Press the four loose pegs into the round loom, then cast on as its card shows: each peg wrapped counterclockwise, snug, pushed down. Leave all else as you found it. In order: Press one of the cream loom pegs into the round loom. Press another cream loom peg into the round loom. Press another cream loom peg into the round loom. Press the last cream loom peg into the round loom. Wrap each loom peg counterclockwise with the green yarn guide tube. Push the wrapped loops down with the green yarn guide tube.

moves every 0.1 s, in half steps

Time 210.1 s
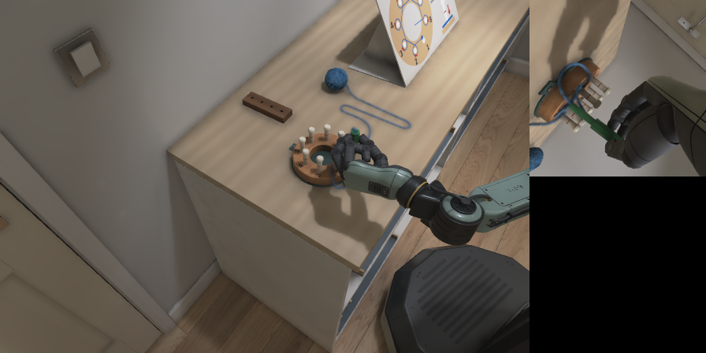C552 R532652391495500600401509495012t519540648i531572649m508570650r487551568e645645366

R464500530
R460500527
R455500531
R446502541
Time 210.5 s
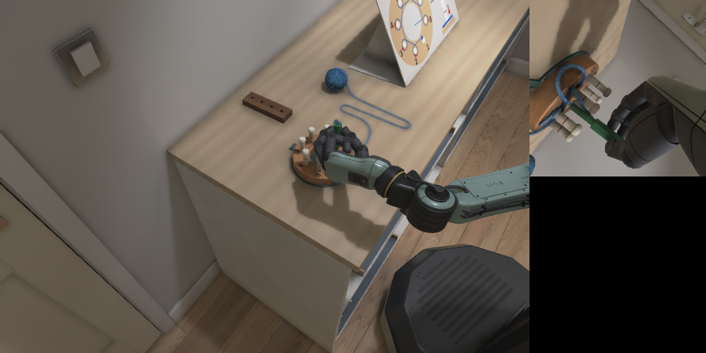C552 R523652398495500600401509495012t519540648i531572649m508570650r487551568e640646363

R437504550
R435504551
R440504547
R451502538
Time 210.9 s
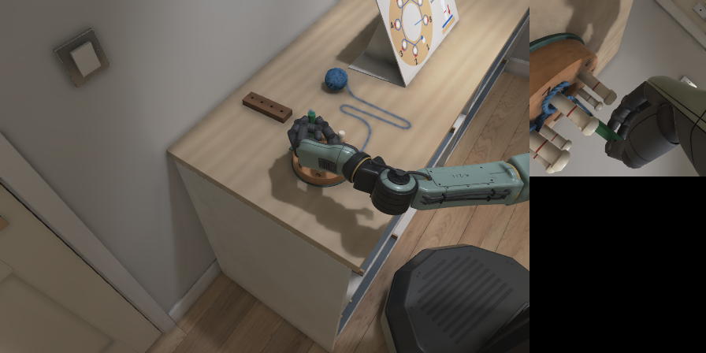C552 R510653408495500600401509495012t519540648i531572649m508570650r487551568e629646361

R463502528
R480502513
R493500504
hold
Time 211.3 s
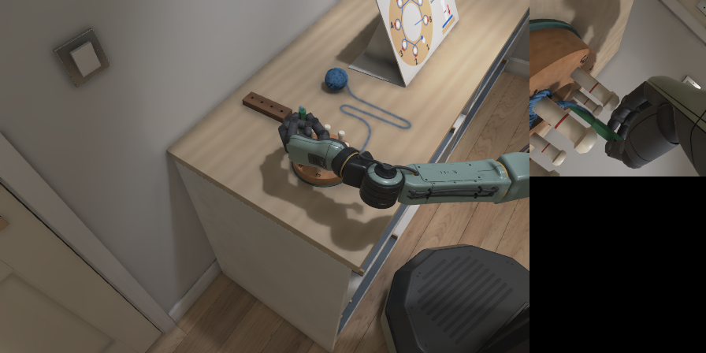C552 R506653411495500600401509495012t519540648i531572649m508570650r487551568e624645361

hold
hold
hold
R514500489
R527500476
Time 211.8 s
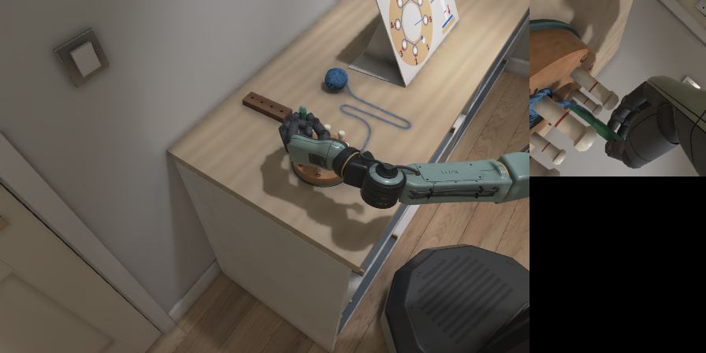C552 R507653410495500600401509495012t519540648i531572649m508570650r487551568e625646361

R531500471
R527500471
R519502467
R509502461
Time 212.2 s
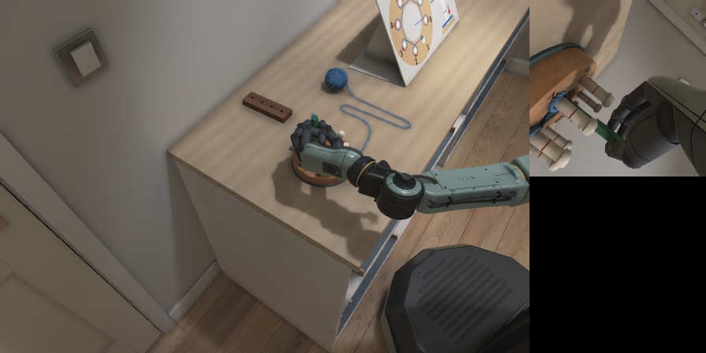C552 R513653403494500600401509494012t519540648i531572649m508570650r487551568e631646361

R503502460
R500502460
R490502466
R478500473
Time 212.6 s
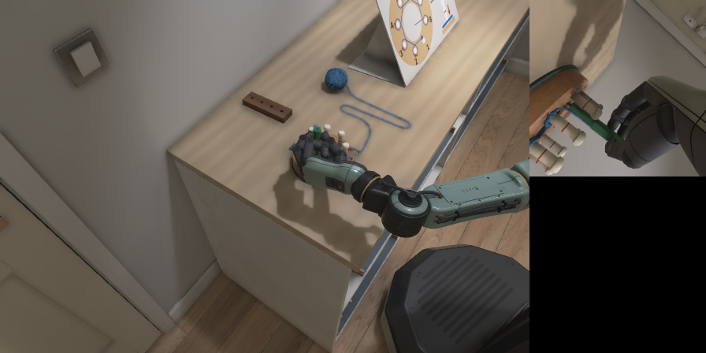C552 R512653395494500600401509494012t519540648i531572649m508570650r487551568e629646360

R477500472
R483500466
R496500464
R511498465
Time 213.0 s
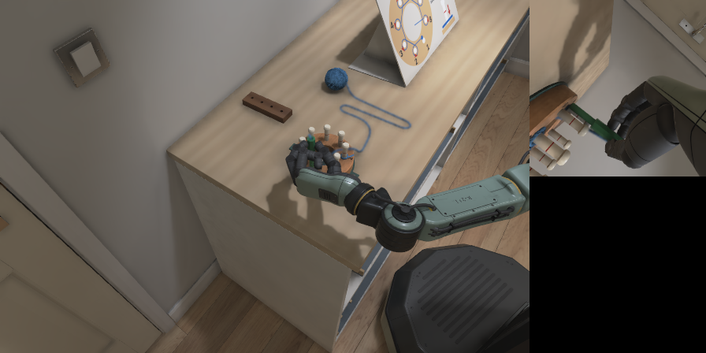C552 R509654388495500600401509495012t519540648i531572649m508570650r487551568e624645358

R525496472
R534494483
R537494498
R536494513t502518494
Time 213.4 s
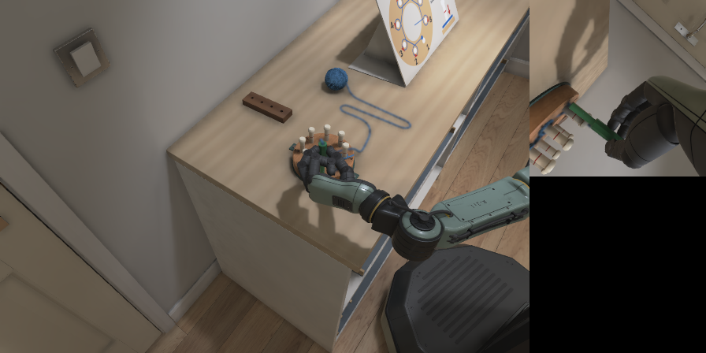C552 R516653384494500600401509494012t519540648i531572649m508570650r487551568e629646359

R526494526
R515496535
R500498538
R487500536
